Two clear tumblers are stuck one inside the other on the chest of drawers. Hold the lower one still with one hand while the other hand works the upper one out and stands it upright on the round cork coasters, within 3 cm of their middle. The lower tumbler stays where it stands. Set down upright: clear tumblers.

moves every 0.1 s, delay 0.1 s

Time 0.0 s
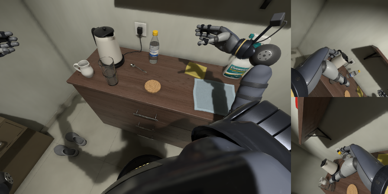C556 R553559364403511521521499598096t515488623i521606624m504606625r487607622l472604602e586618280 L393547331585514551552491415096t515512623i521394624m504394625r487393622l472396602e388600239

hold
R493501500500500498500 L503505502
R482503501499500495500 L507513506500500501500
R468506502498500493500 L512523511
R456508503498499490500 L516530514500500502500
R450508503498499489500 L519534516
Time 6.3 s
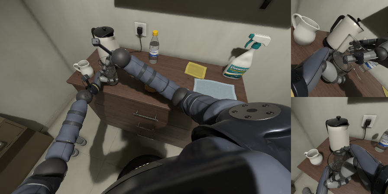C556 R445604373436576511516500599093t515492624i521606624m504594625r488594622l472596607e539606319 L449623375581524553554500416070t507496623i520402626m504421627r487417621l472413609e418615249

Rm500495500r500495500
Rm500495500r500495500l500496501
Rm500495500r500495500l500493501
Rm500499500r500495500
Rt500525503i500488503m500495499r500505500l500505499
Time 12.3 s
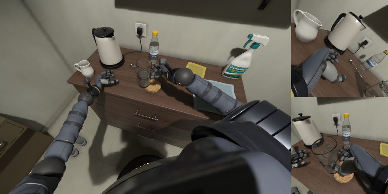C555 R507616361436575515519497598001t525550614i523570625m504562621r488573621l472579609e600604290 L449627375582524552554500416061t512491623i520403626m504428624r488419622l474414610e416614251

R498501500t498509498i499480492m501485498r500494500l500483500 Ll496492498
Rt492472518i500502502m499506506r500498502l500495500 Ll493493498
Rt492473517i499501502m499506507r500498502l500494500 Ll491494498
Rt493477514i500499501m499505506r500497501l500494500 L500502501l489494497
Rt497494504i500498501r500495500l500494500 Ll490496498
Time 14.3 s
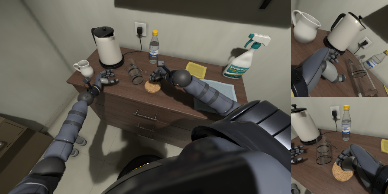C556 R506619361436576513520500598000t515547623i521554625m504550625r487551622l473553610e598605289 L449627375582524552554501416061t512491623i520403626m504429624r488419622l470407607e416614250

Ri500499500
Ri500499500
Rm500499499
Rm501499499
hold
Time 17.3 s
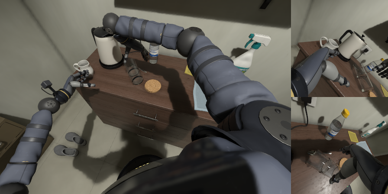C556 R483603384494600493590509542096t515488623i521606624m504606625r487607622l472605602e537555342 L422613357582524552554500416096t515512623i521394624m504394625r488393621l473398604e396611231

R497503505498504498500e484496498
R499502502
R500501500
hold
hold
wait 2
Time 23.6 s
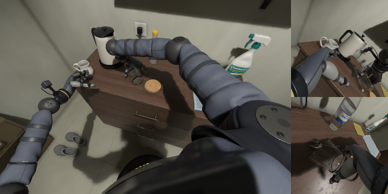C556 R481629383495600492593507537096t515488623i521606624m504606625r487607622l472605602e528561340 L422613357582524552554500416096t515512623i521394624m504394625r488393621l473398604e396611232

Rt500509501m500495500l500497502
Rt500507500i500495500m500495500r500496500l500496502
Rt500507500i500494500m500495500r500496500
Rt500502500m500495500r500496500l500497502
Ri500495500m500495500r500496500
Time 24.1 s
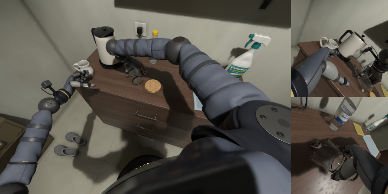C556 R481629383495600492593507537081t515500624i521594625m504598625r487600622l472599605e528561340 L422613357582524552554500416096t515512623i521394624m504394625r488393621l473398604e396611232

Ri500494500m500495500r500496500l500498501
Rm500495500r500496500l500495502
Ri500495500m500495500r500496500l500495502
Ri501500500m500495500r500496500l500495502
Rm500495500r500496500l500494501
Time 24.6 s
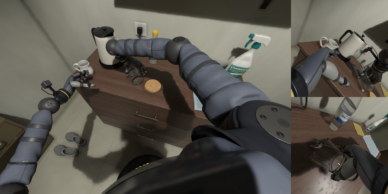C556 R481629383495600492593507537075t515499624i521587625m504591625r488594622l472592608e528561340 L422613357582524552554500416096t515512623i521394624m504394625r488393621l473398604e396611232

Rm500495500r500496500
Rm500495500r500496500l500496500
Rt500518501i499492500m500497500r500491500l500497500
Rt502542496i499479499m500491499
Rt504561485i499469495m500484497
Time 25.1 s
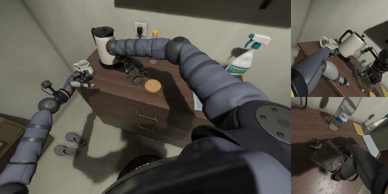C556 R481629383495600492593507537072t515499624i521587625m504586625r488587622l473585609e528561340 L422613357582524552554500416096t515512623i521394624m504394625r488393621l473398604e396611232

Rt505563482i499467494m500482496r500492499l500497500
R500498500t504561481i499465493m501480496l500496501
R500493500i499464492r501491499
R499488500502499500500r501491499l501495501
R498482498507496503500t501559481i500463492l501497500
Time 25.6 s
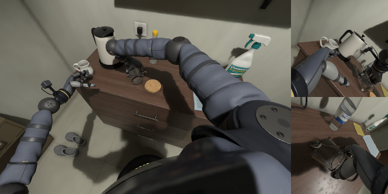C556 R481629383495600492593507537067t518505624i520587625m503586626r487586622l472584610e528561340 L422613357582524552554500416096t515512623i521394624m504394625r488393621l473398604e396611231

R498478496512493505500
R497477495515491507500
R495480495515491507500t499559481l501496500
R493482495514491507500e519490502
R491484495513491508500e515489502
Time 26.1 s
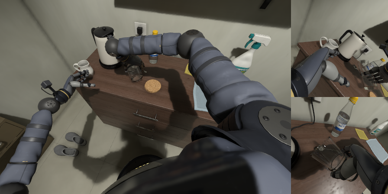C556 R478619382486598512586506550067t518505624i520587625m504586626r487586622l472584609e539556342 L422613357582524552554500416096t515512623i521394624m504394625r488393621l473398604e396611231

R490485494513491509500t499559481l502495501
R490486494513491509500
R489487494513491510500
R487489493513491510500
R486491493512491510500l501496501
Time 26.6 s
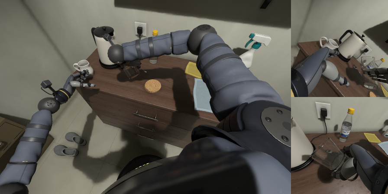C556 R472612380467589532576505565067t516504624i520587625m504587626r487587622l472585609e547553343 L422613357582524552554500416096t515512623i521394624m504394625r488393621l473398604e396611231

R486493493511491511500
R486495494511491512500e511515498
R485496494511492512500e509526496
R485498495511492512500e509528495
R485500495511491513500e510527494
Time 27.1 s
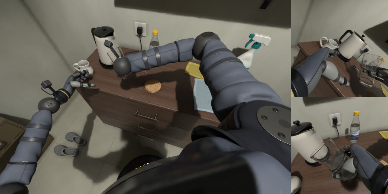C556 R463609378444571542563503578067t515505624i520587625m504587626r487587622l472585609e552560342 L422613357582524552554500416096t515512623i521394624m504394625r488393621l473398604e396611231

R485501495510491513500e510527493
R484502494509491513500e509529491
R485504494509491514500e509532489
R485507495509491514500e509535486
R486508497508491514500e508537483
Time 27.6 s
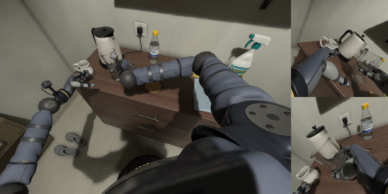C556 R454610375422547542548502588067t514505624i520587625m504587626r487587622l472585609e557576337 L422613357582524552554500416096t515512623i521394624m504394625r488393621l473398604e396611231

R486509497507491515500e506539480
R487511496507491515500e505547472
R489510497506492513500e503550465
R494508498504495509500e500540468
R498505499502497506500e499526477
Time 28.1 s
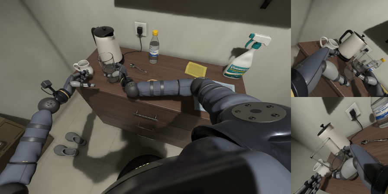C556 R446614373407519532533500595067t514505624i520587625m504587626r487587622l472586609e559599324 L422613357582524552554500416096t515512623i521394624m504394625r488393621l473398604e396610231

R499502499
hold
hold
hold
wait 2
R500498499
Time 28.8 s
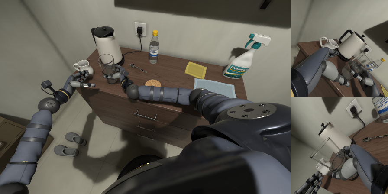C556 R445616373406514530530500595067t514505624i520587625m504587626r487587622l472586609e559606318 L422613357582524552554500416096t515512623i521394624m504394625r488393621l473398604e396611231

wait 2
R501502499
R501506499e499506494
R501508499e498508492
R500506499e498507493
R500503499t504559482m501479495l500496501e498506494
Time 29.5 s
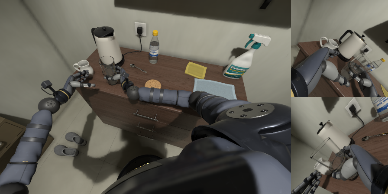C556 R445619373406514530530500595067t514505624i520587625m504587626r487587622l472586609e559608316 L422613357582524552554500416096t515512623i521394624m504394625r488393621l473398604e396611231

R500502500e498506494
R500502500
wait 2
R499502500t501547490i500472496m500484497r501493500l500497500
Rt500516500i500490500m500494500r500498500l500499500
Rt500499500i500501500m500501500r500501500l500501500
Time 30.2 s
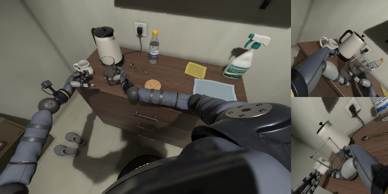C556 R445619373406514530530500595068t515504624i521587625m504587626r487587622l472585609e558610314 L422613357582524552554500416096t515512623i521394624m504394625r488393621l473398604e396611232

Rt500498500i500502500m500502500r500502500l500503500
R499502500t499498500i500503500m500503500r500503500l499504500
Rt499497500i500504500m500504500r500504500l500503500
Rt500490499i500511500m500511500r500511500l500509497
Rt500485498i500515499m500516500r500515500l501510495
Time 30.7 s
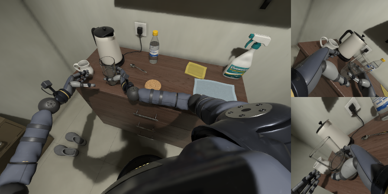C556 R445620373406514530530500595077t514499624i521592625m504591626r487592622l471590609e558610314 L422613357582524552554500416096t515512623i521394624m504394625r488393621l473398604e396611232

Rt501489499l501511495
Rm500507499r500507500l500509496
hold
Rt500501500
R501499500
R506497499500500497500
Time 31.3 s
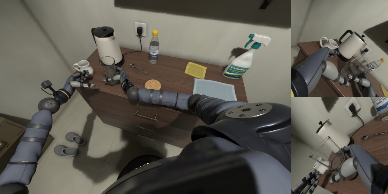C556 R445620373406514530530500595096t515487623i521606624m504606625r487607622l472603603e558610314 L422613357582524552554500416096t515512623i521394624m504394625r488393621l473398604e396611232

R511493497499499494500e513495502
R518486495498498490500e520491503
R522481494497497487500e525486507
R523474496496497485500e525475516
R522470496496497483500
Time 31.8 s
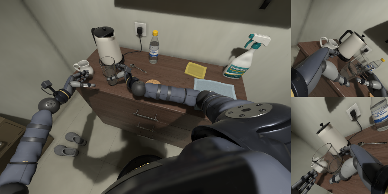C556 R453614371408530526527499596096t515488623i521606624m504606625r487607622l472603603e566606316 L422613357582524552554500416096t515512623i521394624m504394625r488393621l473398604e396611232

R519467497496496482500
R516465498496496482500
R512463500496496483500e503461524
R508463500496496483500e496462523
R503464501496497483500
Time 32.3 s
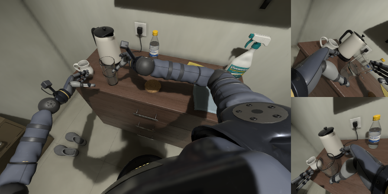C556 R463596370422560518521498598096t515488623i521606624m504606625r487607622l472603603e574587328 L422613357582524552554500416096t515512623i521394624m504394625r488393621l473398604e396610232

R498466502496497485500
R495475502497497489500
R495484501498498492500
R497492500
hold
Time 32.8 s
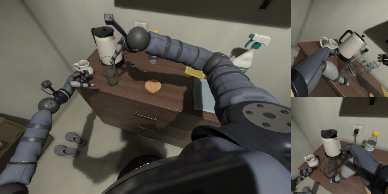C556 R462583370436576511516500599096t515488623i521606624m504606625r487607622l472603603e566574336 L422613357582524552554500416096t515512623i521394624m504394625r488393621l473398604e396611232

hold
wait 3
R500501501
hold
hold
hold
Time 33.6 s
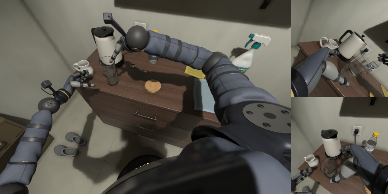C556 R462583370436576511516500599096t515488623i521606624m504606625r487607622l472603603e565574337 L422613357582524552554500416096t515512623i521394624m504394625r488393621l473398604e396611232

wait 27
R500501500 L502500501
R497507501 L509502506
R492515502500500501500 L517505512
R488521503500500502500 L525507517
R485523503500500502500e492510498 L529509520
R482523503500500502500 L531509520
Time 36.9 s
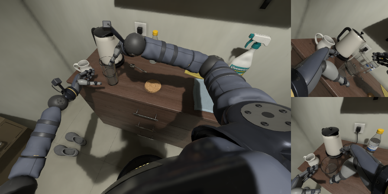C556 R458590371435575511516500599096t515488623i521606624m504606625r487607622l472603603e563577336 L430616363582524552554500416096t515512623i521394624m504394625r488393621l473398604e400612236

R481522503500500503500 L531509520
R482520502 L528509518
R485516502500500502500 L524507516
R488513501 L520506513
R490511501501500501500 L516505510
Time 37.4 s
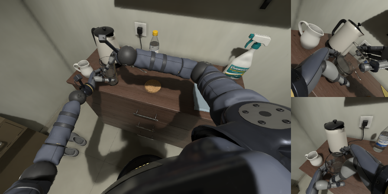C556 R449601373432572510516501599096t515488623i521606624m504606625r487607622l472603603e557583335 L445620372582524552554500416096t515512623i521394624m504394625r488393621l473398604e411613246

R493507501501500501500 L511503506
R495505500 L506502504
L503500502
hold
hold
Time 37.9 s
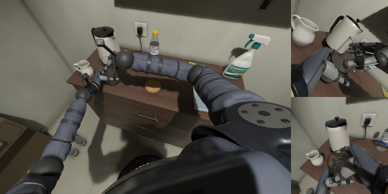C556 R446604373431572511516500599096t515488623i521606624m504606625r487607622l472603603e554585334 L449622375582524552554500416096t515512623i521394624m504394625r488393621l473398604e415613250

L500500500
hold
hold
Li500499500
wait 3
R500500500 Lt500493502m500504500r500504500l499503501
Lt498476501m500519500r500515502l499510505
Lt494463501i500504501m500525500r499520502
Lt491449497i501502500m500522500r500518501
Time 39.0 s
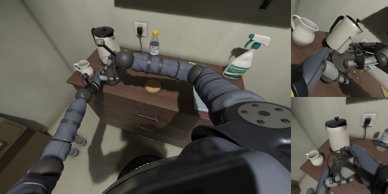C556 R446604373431572511516500599096t515488623i521606624m504606625r487607622l472603603e554585334 L449622375582524552554500416086t514501625i521394624m504405625r488402622l472406607e415613250

Lt493446489m500513500r500513499l500503501
Lt496442481m500511499l499500500
Lt498443480i501507502m501517498r500511497
Lt498449482i501511504r500513498l499503501
Lm500516497
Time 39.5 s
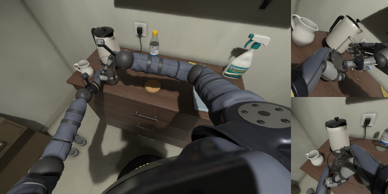C556 R446604373431572511516500599096t515488623i521606624m504606625r487607622l472603603e554585334 L450621375582524552554499416069t509486624i520388622m504416627r487412622l471405607e415613250

Li501513504m500514497
Lt500450483m500513498
Lt502450483i501512504m500512498
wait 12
Ri499500500
hold
hold
hold
hold
R499500501t500511502i501500500m500495500r500495500l500496502
R499500502 L498503499
R499500502500500501500t500510501m500494500l500495502 L498507499
Rt500506500m500495500r500496499l500495502 L498511500
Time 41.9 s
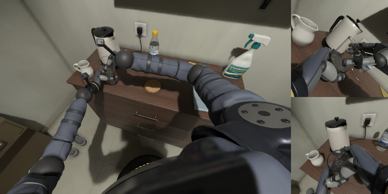C556 R446604373431572511516500599094t515495624i521605624m504603625r487603622l473598605e553585334 L450621375582523552554499416069t509487623i520389622m504417627r487412622l471406607e415613250

R499501501t500499500m500494500l500495502 L498514499
Rm500495500r500496500l499494502 L498516499500500502500t507451485i501516506
Rm500495500r500494500l499495501 L499518499
Rm500495500l499497500 L499518499
Rm500495500r500495500l499500499 Lt501451484
